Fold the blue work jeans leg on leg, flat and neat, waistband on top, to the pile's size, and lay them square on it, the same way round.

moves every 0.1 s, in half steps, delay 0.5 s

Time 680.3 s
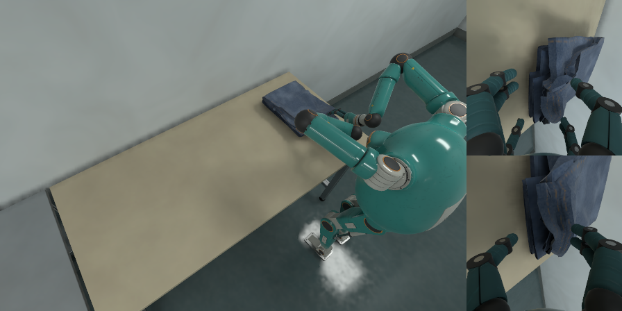C556 R648772490459570558460429558085t500448645i512550647m488551646e705693512 L622771472463571560460429558085t500552645i512449646m488450647e580695421

R506480506 L500482500
R507474508497498497500 L500476500497498499500
R510468512495498497500 L501470502496498499500
R512464513495498497500 L499466504493498498500e503464495
R514462517495498497500e540456502 L497464505493496498500e502462493
R512460517494498495500 L495462506493496498500e501466491
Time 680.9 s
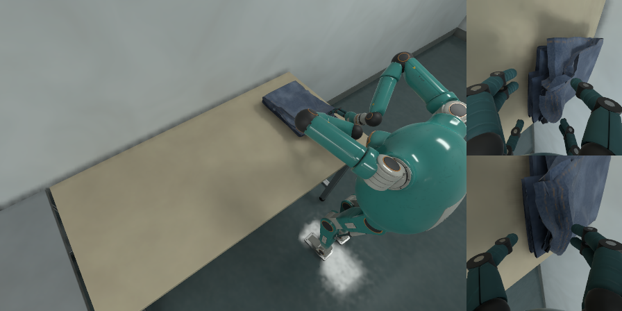C556 R649769490459571557459430558085t500448645i512550647m488551646e707691513 L622769471462572559459430558085t500552645i512449646m488450647e580693421

R512460519494498495500 L497462505495496497500e501468489
R513464521494498495500 L495466506493496498500
R512466526494498494500 L495466510492498496500
R511468528492500494500 L493468513492500494500
R508466531492500494500 L490466514492500494500
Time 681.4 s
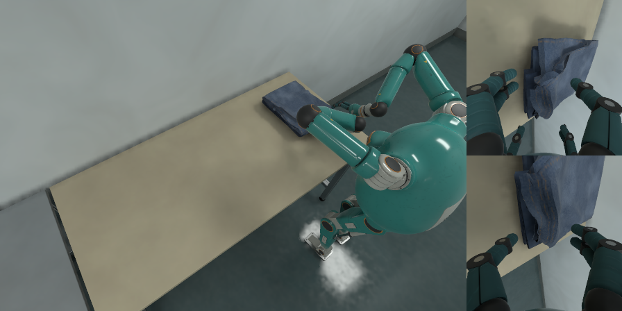C556 R652760494461575553456434561085t500448645i512550647m488551646e718680514 L622760472462575554456434561085t500552645i512449646m488450647e580685419

R506468534492500494500 L489468518491500492500
R505470536492500494500 L486468521491500492500
R504470539492500494500 L484470524492500494500
R502472539492500494500 L483472526492500494500
R502476539492500494500 L483476526492502494500e502484493
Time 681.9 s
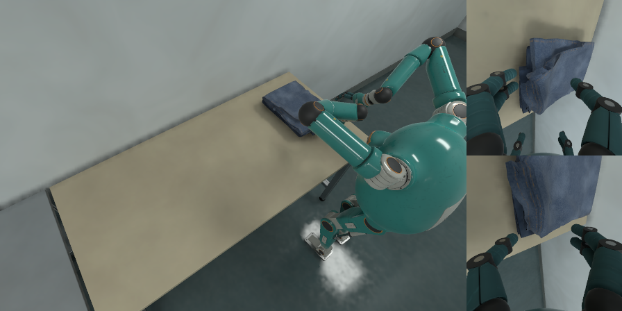C556 R655750501464581547452441565085t500448645i512550647m488551646e732672513 L620750475465580548452440565085t500552645i512449646m488450647e579678415

R502480535494500495500 L484480524492500496500
R501484531496500495500 L488482521494500495500
R499488523497500497500 L490486516497500497500
R499492517497500499500 L493492511497500499500
L495496506
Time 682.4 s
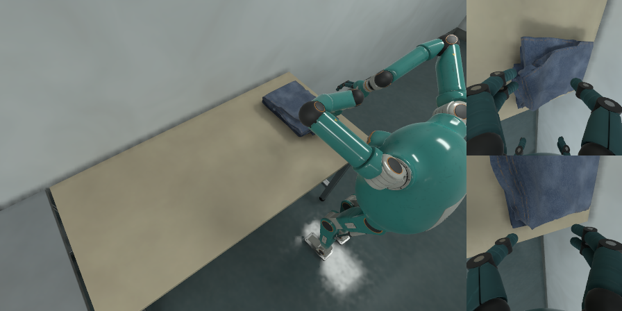C556 R657743511469586540449449569085t500448645i512550647m488551646e742668511 L616743481470586541449449569085t500552645i512449646m488450647e578673411

hold
L500500500
hold
B499500500
B490500500
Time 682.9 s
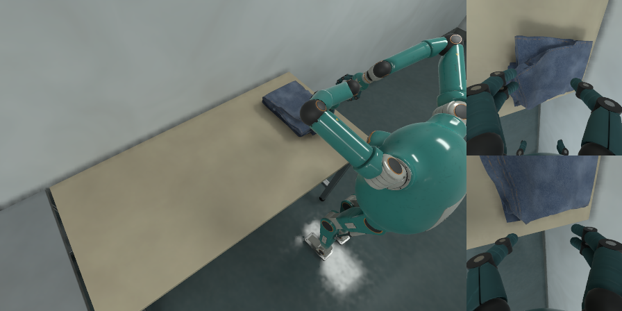C556 R657740516471588538448453571085t500448645i512550647m488551646e744668511 L614740485472588538447453571085t500552645i512449646m488450647e579672411

B476500500
R505496494500500500500 B465500500
B465500500
B475500500
hold
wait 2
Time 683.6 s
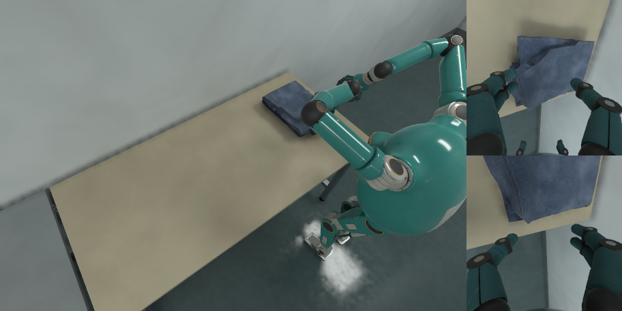C556 R662740510472588537447453571085t500448645i512550647m488551646e749668504 L619740478472588538447453571085t500552645i512449646m488450647e584672404

hold
hold
hold
hold
hold
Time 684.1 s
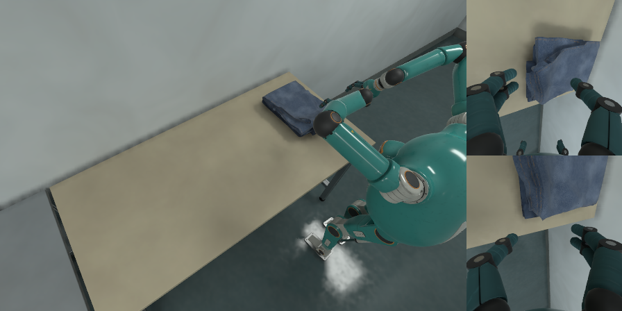C556 R665740505472588537447453571085t500448645i512550647m488551646e753668499 L623740473472588538447453571085t500552645i512449646m488450647e587673399

hold
hold
R501504497t500504500i500494500m500493500 L504504499t500494500i500508500m500507500
R501508496503498501500t500509500i500489500m500487500 L504508499503502501500t500489500i500513500m500512500
R502512493506498505500t500509500i500489500 L507512496505502503500
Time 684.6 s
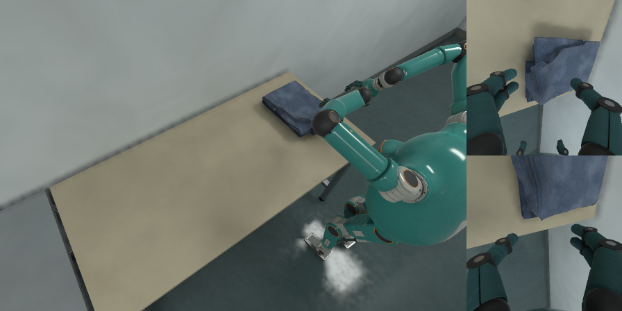C556 R666740504472588537447453571085t500448645i512550647m488551646e753668499 L623740473472588538448453571085t500552645i512449646m488450647e587672399

R503514491506496505500t500508500i500495500m500495500 L509512495506502505500t500492500i500505500m500505500
R503518489506496506500t500496500i500500499 L511518495506502505500t500504500i500502500m500502500
R503520489509496508500t500503500i500494499m500494500 L513522496508502504500t500490499i500512499m500512499
R503524489509494508500i500498500m500498500 L513524496510504505500t500496500i500503500m500503500
R502526487509494508500t500510500i500494500m500494500 L513526494511504507500t500485498i500509499m500509499
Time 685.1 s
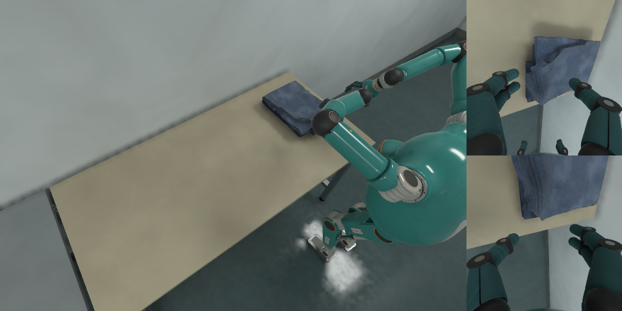C556 R666741504470587539447451570073t500454645i512544647m488543646e753668499 L624741472472588539449452571070t500545645i512457646m488457647e587673400

R502528487511494509500t500520497i500486498m500486498 L515528493511504507500t500502500i500495500m500496500
R500530487512492511500t500501500i500501500m500501500 L513528496511504507500
R501530489511492509500 L510528497511504507500t500507501i500494501
R500528492511494509500i500508501 L510528497511504507500e507516517
R498528492512494511500e492526509 L510530497511504507500
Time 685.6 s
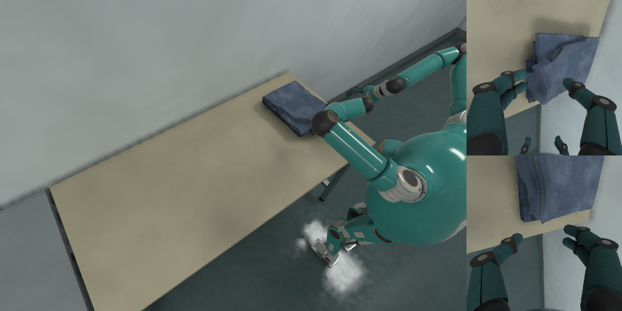C556 R666747501462581544448442563060t500460645i512537646m488537646e754672501 L627747471468582547454443568052t500535645i512467646m488466646e588676402

R498530492511494509500 L506528498511504507500
R498530494511494509500 L504530499511504507500
R498530494509494510500 L502532499511504507500
R497528497509494510500 L502530499510502505500
R496528499507494508500 L500528500509502503500
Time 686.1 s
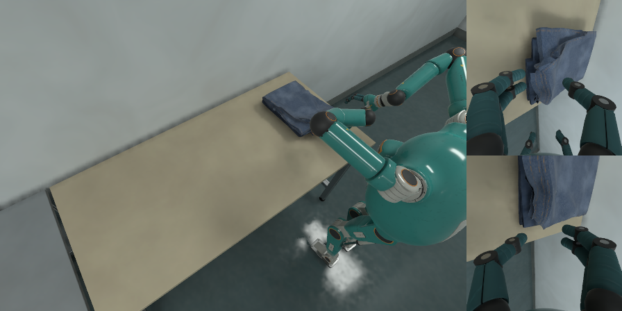C556 R666755498452572550450431552058t500462645i512537646m488537646e753680503 L630754470465574557460433563060t500539645i512462647m488463646e589681407

R494528500506494506500 L500528500508502504500
R494528502506494506500 L498530501508502504500e505522511
R493528504506496506500 L495528506508502504500
R491528505506496506500e492526502 L496528508508502504500
R492524507504496507500e494522502 L495526506506502505500
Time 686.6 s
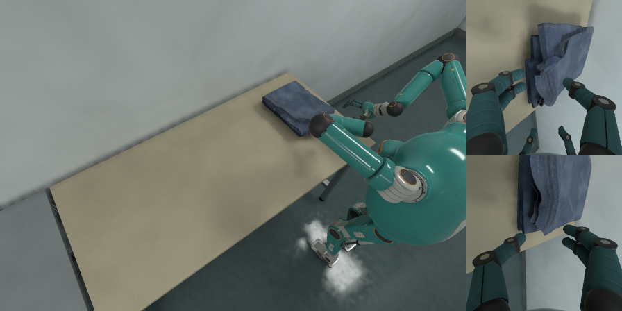C556 R665762497444564552453423543059t500461645i512538646m488537646e751690506 L630762471463567564466426558060t500539645i512462647m488463646e590690410

R491522505504496505500 L495522506506502505500
R493522504503496503500 L495522504505502503500
R495512506504496505500 L495514506
R497512505503498503500 L497512503503500501500
R497508503 L499510503
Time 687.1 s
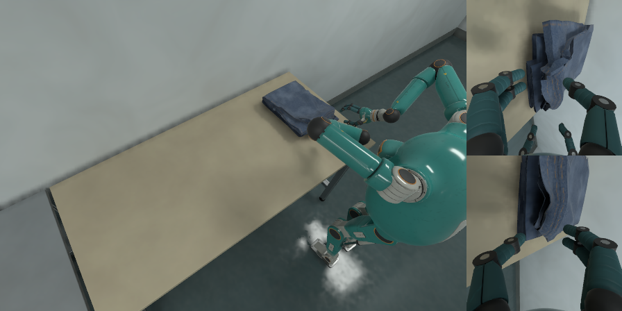C556 R662769498437556553457417536059t500461645i512538646m488537646e750697507 L629769472461560570470420553060t500539645i512462647m488463646e591696412

R498504501
hold
hold
hold
hold
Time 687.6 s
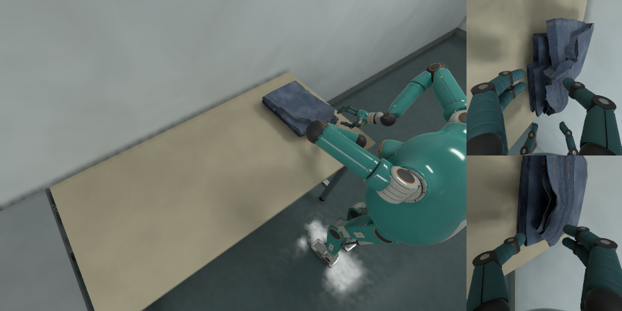C556 R661773499434553553458415533059t500461645i512538646m488537646e750702507 L628773473461558572472418550060t500539645i512462647m488463646e591701412

R494500502
R490500503
R485502505
R481502508
R480500508
R480500508
R479502507e483498499
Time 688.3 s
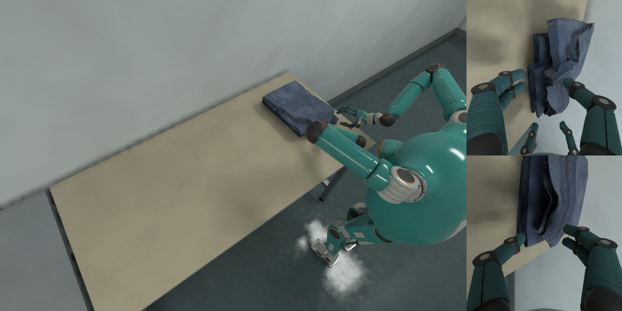C556 R660773499434553553458415533059t500461645i512538646m488537646e749702507 L628774473461558572472418551060t500539645i512462647m488463646e591701412

R481502506e483496499
R485500507e489498499
R489502505e492502500 L500502500
Re496500499
hold
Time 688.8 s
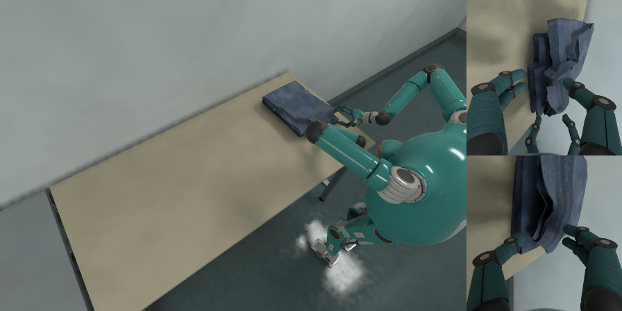C556 R654774501434553553458415533059t500461645i512538646m488537646e745702507 L628774473461558572472418550060t500539645i512462647m488463646e591701412

hold
hold
R498502501t500504500i500496500m500496500
R496504501t500505500i500495500m500495500
R496506501t500505500
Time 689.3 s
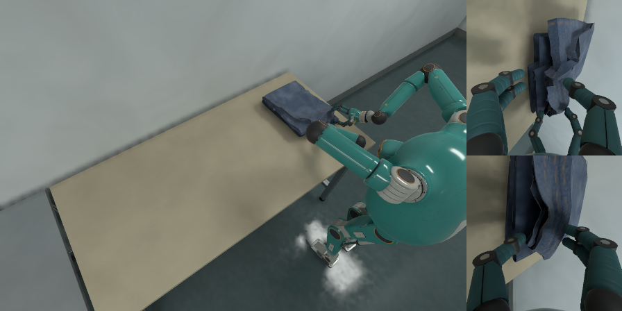C556 R652774503434553553458415533059t500461645i512538646m488537646e743702507 L628774473461558572472418550060t500539645i512462647m488463646e591700412

R499506503t500505500i500495500m500495500
R497506505t500505500i500495500m500495500
R495506506501500502500t500505500i500495500m500495500
R494506506t500505500i500495500m500495500
R494506508t500504500i500495500m500495500
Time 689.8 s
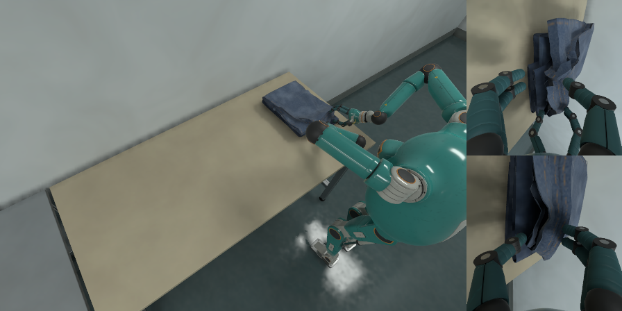C556 R651775503434553553458415533053t500465645i512535646m488534646e743703507 L628774473461558572472418551060t500539645i512462647m488463646e591701412

R494506508t500504500i500495500m500495500
R492508509t500504500i500495500m500495500
R495508504t500504500i500495500m500495500
R497506503t500503501i500495500m500495500
R497504503t500503501i500495500m500495500
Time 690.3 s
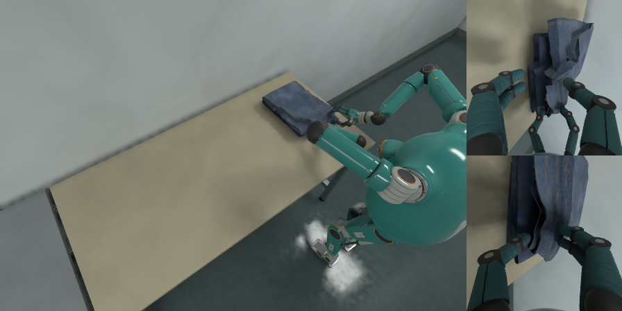C556 R651776503434554552458416534039t500471645i512528647m488527646e743704507 L628774473461558572472418550060t500539645i512462647m488463646e591701412

R497504503t500503501i500495500m500495500
R497504503t500504501i500495500m500495500
R497504503t500504500i500495500m500495500
R497504503t500504500i500495500m500495500
Rt500505500i500495500m500495500
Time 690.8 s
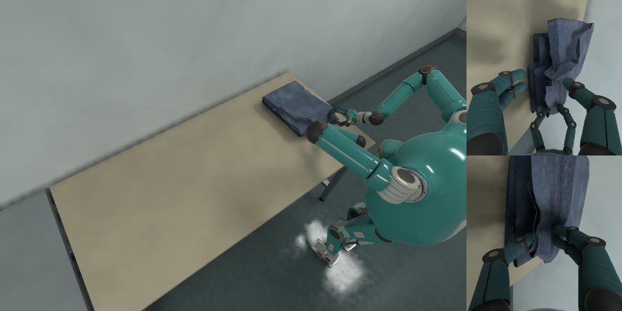C556 R650777504434553553459415533025t500479645i512521647m488521647e742705507 L628774473461558572472418550060t500539645i512462647m488463646e591701412

R498502501t500505500i500494500m500495500
Rt500505500i500494500m500495500
Rt500505500i500494500m500495500
Rt500505500i500493499m500494500
Rt500506500i500493500m500494500
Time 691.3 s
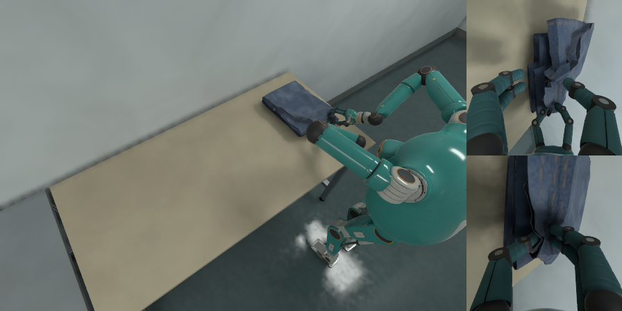C556 R649778504434553553459415533014t500484645i512516647m488515647e741706507 L628774473461558572472418550060t500539645i512462647m488463646e591701412

Rt500506499i500493499m500494499
Rt500507499i500493499m500493499
Rt500503499i500494499m500495499
Rt500514493i500488495m500488495
Rt500526485i500479489m500479489
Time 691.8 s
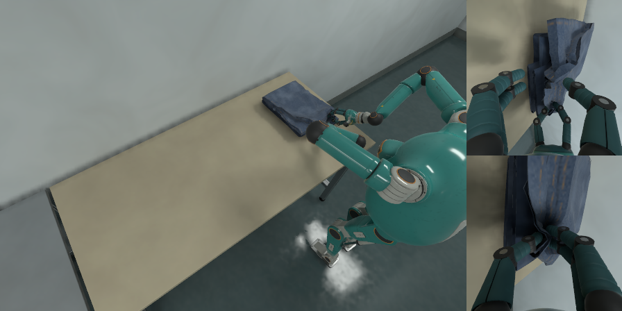C556 R649778504434553553459415533002t500490646i512509647m488509647e741706507 L628774473461558572472418550060t500539645i512462647m488463646e591701412

Rt500534478i500473484m500473484
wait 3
R503500501
R504498501
R506496500500502500500
R508492500
R511490501501504502500e503492501
R513490500503504501500
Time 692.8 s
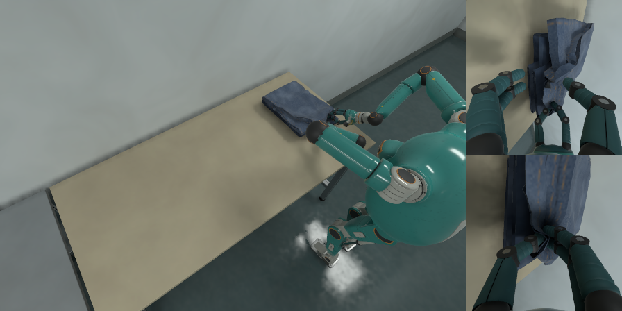C556 R649778505434553553459415533000t500492646i512506648m488505647e742706507 L628774473461558572472418550060t500539645i512462647m488463646e591701412

R513492500503504501500
R515490500501504502500
R515492500500504500500
R513490500500504500500
R513490500501504502500
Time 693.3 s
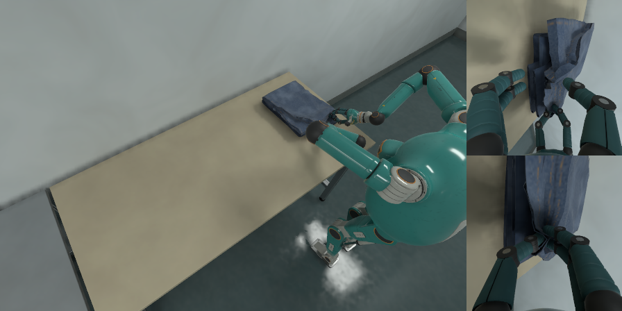C556 R651776505434552555460415533000t500492646i512506648m488505647e743704507 L628774473461558572472418551060t500539645i512462647m488463646e591701412

R513490500503504501500
R513492500
R511492501500504500500
R508494500
R506496498501502502500
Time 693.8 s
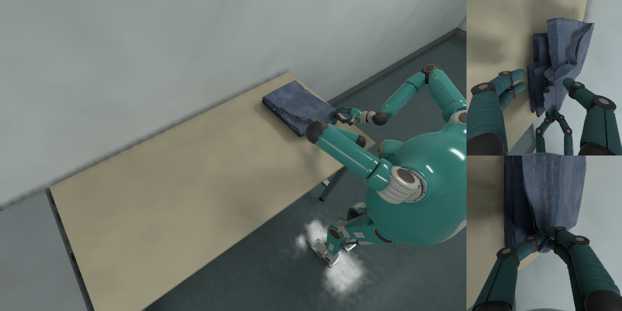C556 R655773505436551557462414534000t500492646i512506648m488505647e745703507 L628774473461558572472418550060t500539645i512462647m488463646e591701412

hold
hold
hold
hold
R500496500
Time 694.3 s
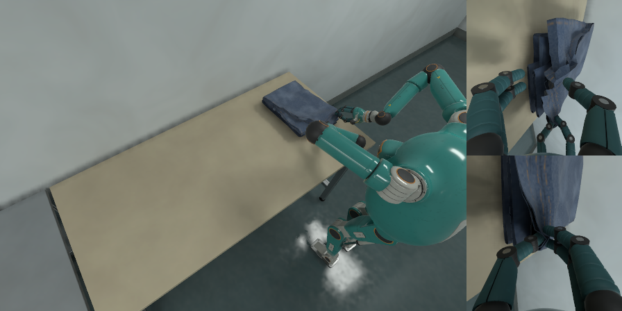C556 R658771505437550560464413534000t500492646i512506648m488505647e747703507 L628774473461558572472418550060t500539645i512462647m488463646e591701412

R500494500500498500500
R503490501
R503488501500496500500
R501484502503496501500
R501484502503496501500e506484498
R503484501501496502500
R502484499501496502500
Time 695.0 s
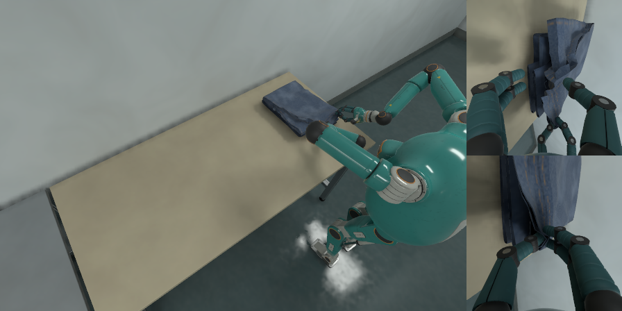C556 R658771505437550559464413534000t500492646i512506648m488505647e748702507 L628774473461558572472418550060t500539645i512462647m488463646e591701412

R500484500501496502500
R501482502503496501500
R501484502502496499500
R500486500500496500500
R500488500
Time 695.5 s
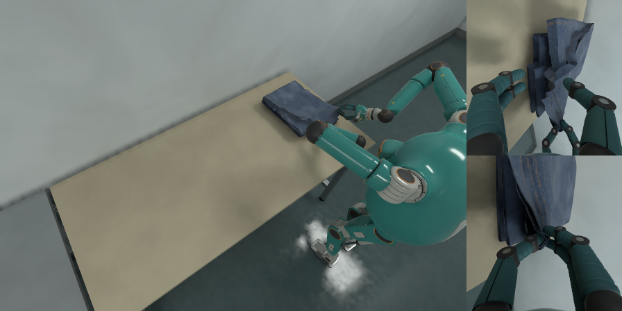C556 R658766505434548557464412532000t500493646i512506648m488505647e751698507 L628774473461558572472418551060t500539645i512462647m488463646e591701412

R502492499501498502500
hold
hold
R500500500
hold
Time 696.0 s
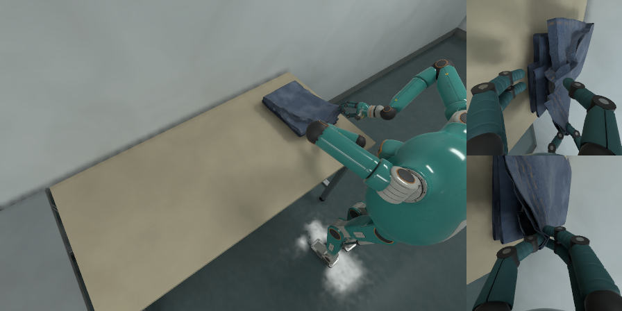C556 R658762505432547555463412530000t500493646i512506648m488505647e754696506 L628774473461558572472418550060t500539645i512462647m488463646e591701412

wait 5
L500496500t500505500i500495500m500494500
L500492500497500499500t500513500i500488500m500487500
L501486502495498497500t500512500
L501484502492496496500
L499480503490496495500
L499478504489496493500
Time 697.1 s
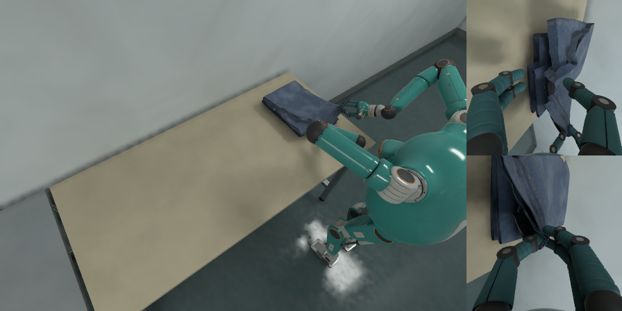C556 R658762505431547555463412529000t500493646i512506648m488505647e754696506 L628774473461558572472418551061t500540645i512461647m488462646e591701412

L497478505489496493500
L497482505487496493500e501470497
L498484507487496493500
L498490507487494493500
L496494508489494493500
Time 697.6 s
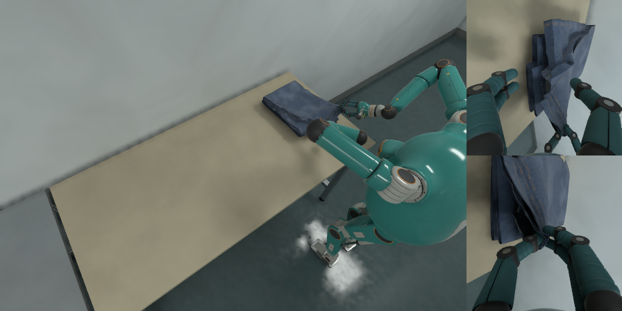C556 R658762505431547555463412529000t500493646i512506648m488505647e754696506 L628770474461563567468423555084t500551645i512450647m488450646e590695411

L495496510489496491500
L491496513487496491500
L491496518487496491500
L489498520487496491500
L488498521487496491500
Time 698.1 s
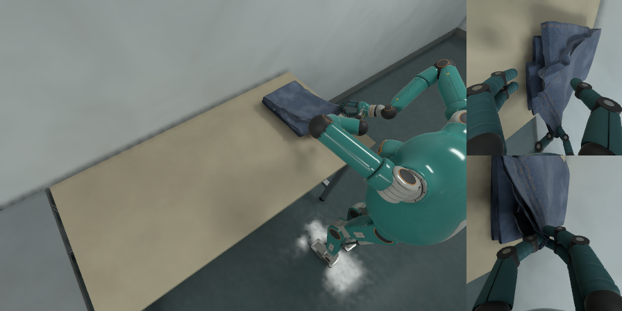C556 R658762505431547555463412529000t500493646i512506648m488505647e754696506 L628766475463573557460432561084t500552645i512450647m488450646e591689410

L489498518489496493500
L490498516492498494500
L493498513494498495500e505494503
L495500510497498497500e505494503
L497500505
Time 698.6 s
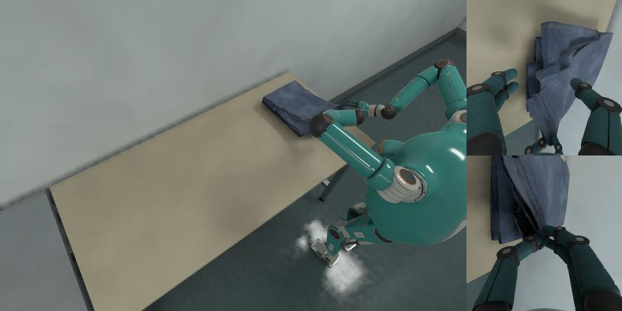C556 R658762505431547555463412529000t500493646i512506648m488505647e754696506 L625765479467582546453443567084t500552645i512450647m488450646e591688410

hold
hold
hold
L503500497t500494500i500504500m500505500
L507500496503500501500t500486500i500512500m500513500
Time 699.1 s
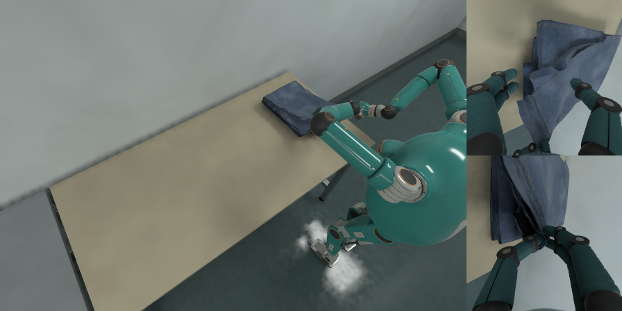C556 R658762505431547555463412529000t500493646i512506648m488505647e754696506 L623765483470586541449449569084t500552645i512450647m488450646e591687411

L512500492505502503500
L515502489506502505500t500492500i500511500m500506500
L519504488506502506500t500497500i500505500m500505500
L524504488508502506500t500498500
L524506488510504505500t500489498i500508499m500510499
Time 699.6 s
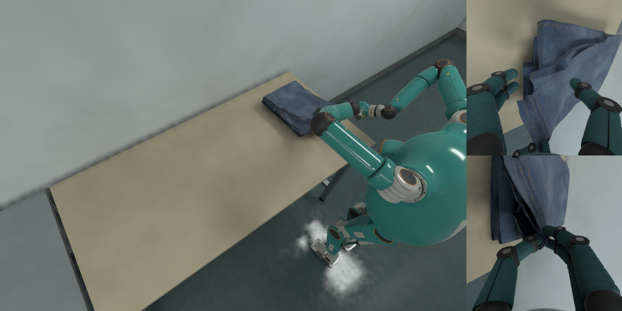C556 R658762505431547555463412529000t500493646i512506648m488505647e754696506 L624765482470586542449448569070t500543646i512456647m488457646e591687411

L524506490511504507500t500497499i500503499m500502500
L525504492509502508500t500501500i500501500
L524504497509502508500i500497501m500497501
L521506500511504507500t500503501e519506519
L521508502511504507500i500499500
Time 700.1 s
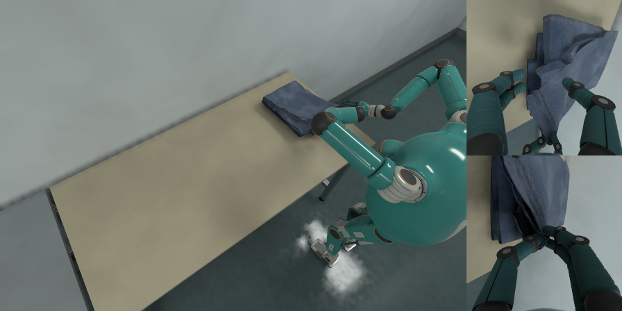C556 R658762505431547555463412529000t500493646i512506648m488505647e754696506 L629766479467581548453441566054t500536645i512464647m488465646e593688412

L523506507510504505500
L526506509510504505500
L526510511510502505500
L527510513510502505500
L523508512509504508500
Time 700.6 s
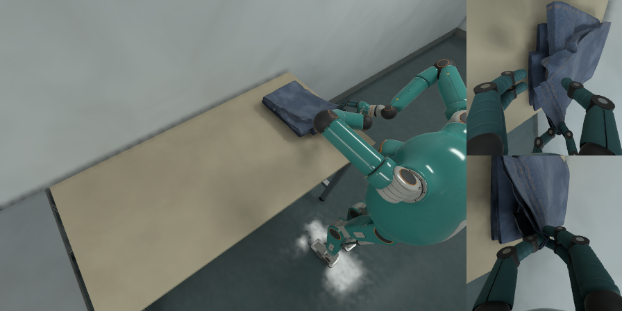C556 R658762505431547555463412529000t500493646i512506648m488505647e754696506 L636767479463573558460431561055t500537646i512465647m488464647e597690417

L518506509508504506500
L511504507508502504500
L504504507505502503500
L498502507503502503500
L496500508503500501500e504496501
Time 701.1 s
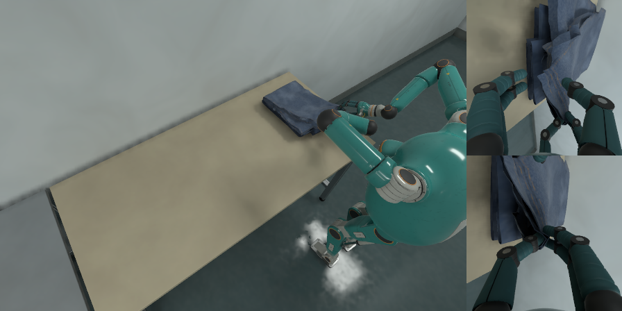C556 R658762505431547555463412529000t500493646i512506648m488505647e754696506 L642769482461566564466425556055t500537646i512465647m488464647e603695423

L497500505
hold
hold
hold
hold
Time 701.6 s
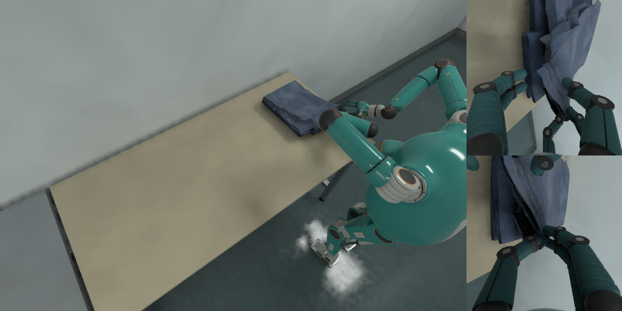C556 R658762505431547555463412529000t500493646i512506648m488505647e754696506 L643770484460562568469421553055t500537646i512465647m488464647e605696424

L499500503t500496500i500504500m500504500
L499504503t500495500i500505500m500505500
L499504503t500495500m500505500
L499504503t500495500i500505500m500505500
L499504503t500495500i500505500m500505500
L499504503t500495500i500505500m500505500
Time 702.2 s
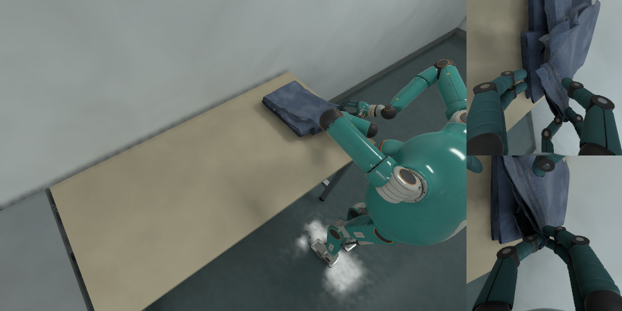C556 R658762505431547555463412529000t500493646i512506648m488505647e754696506 L642770485460562568469421553052t500535646i512466647m488466647e605696424

L497502505t500495500i500505500m500505500
Lt500495500i500505500m500505500
L499502503t500495500i500505500m500505500
L499502503t500495500i500505500m500505500
L499502503t500495500i500505500m500505500
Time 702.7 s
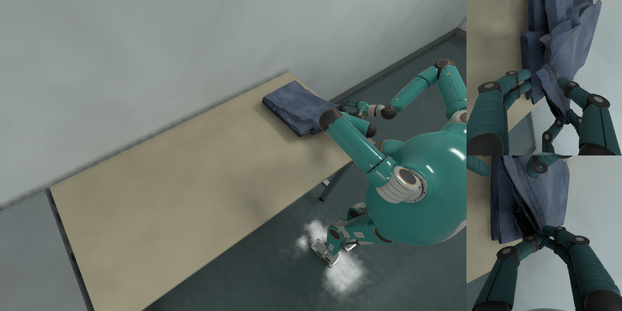C556 R658762505431547555463412529000t500493646i512506648m488505647e754696506 L642771485460562568469421553039t500529646i512473647m488472647e605697424

L497502503t500495500i500505500m500505500
Lt500495500i500505500m500505500
L499500503t500495500i500505500m500505500
L499500504t500495500i500505500m500505500
L499500504t500495500i500505500m500505500
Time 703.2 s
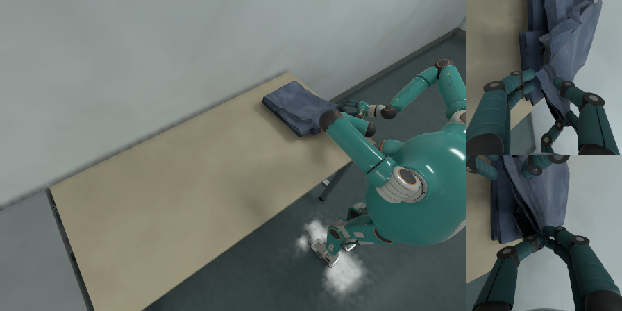C556 R658762505431547555463412529000t500493646i512506648m488505647e754696506 L642772486460562568469421553023t500521646i512480647m488480647e605697424

L499500503t500495500i500505500m500505500
L499498503t500495500i500505500m500506500
Lt500494500i500505500m500506500
Lt500494500i500506500m500506500
Lt500494500i500506500m500506500
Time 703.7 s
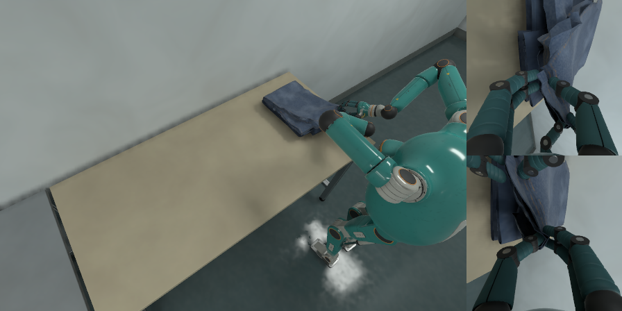C556 R658762505431547555463412529000t500493646i512506648m488505647e754696506 L641772487460562568469421553009t500514646i512487647m488487647e605698424

Lt500493499i500507499m500506499
Lt500497499i500508499m500507499
Lt500495497i500504498m500504498
Lt500483492i500513494m500513494
Lt500471484i500521489m500521489
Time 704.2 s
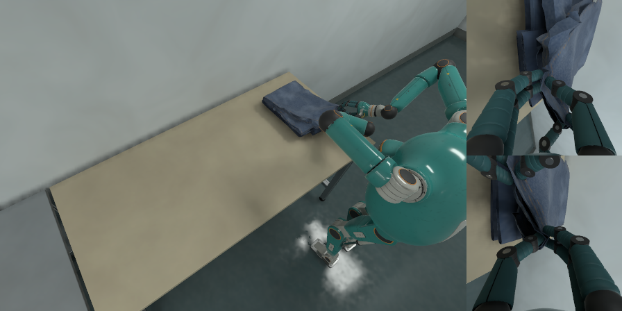C556 R658762505431547555463412529000t500493646i512506648m488505647e754696506 L641772488460562568469421553000t500510648i512493648m488494648e605697424

Lt500465477i500527484m500526484
Lm500526485
hold
Li500526485
R501498502t500531479m500475485 Lt500467478
R497498503t500521486i500484490m500484490
R494496506t500501496i500502497m500503497
R492494509t500485499i500515499m500516499
R492492509t500483500i500518500m500518500
R494494506t500482501i500517501m500518501
R493494504t500488501i500508501m500508501
R492494507t500494500i500502500m500502500 L498498501
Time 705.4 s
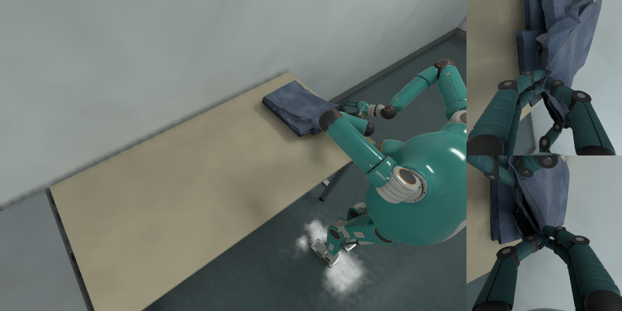C556 R657762506431547555463412529000t500492645i512506647m488506647e754695506 L641772488460562568469421553000t500507646i512494647m488496647e605697424

R492494507t500501500m500499500
R492496507t500504500i500499500e492490500 L497496499
R494496506t500505500 L497494499503500501500
R497496505 L497492499
R499496504500502500500 L495492497
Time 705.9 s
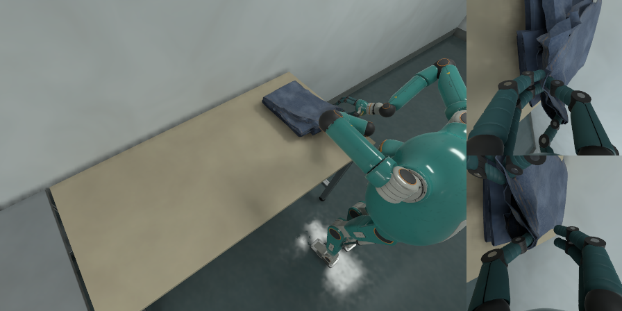C556 R655760508431547555463412529035t500472645i512524647m488524646e753694506 L641772487460562568469421553000t500507646i512494647m488496647e605697424

R502498506t500502500 L495490497501498502500
R503502503499502498500 L492490496
R506502505499504498500 L494492495503500501500
R505502503 L492494496
R505502503500504500500 L492494496503498501500e499490498
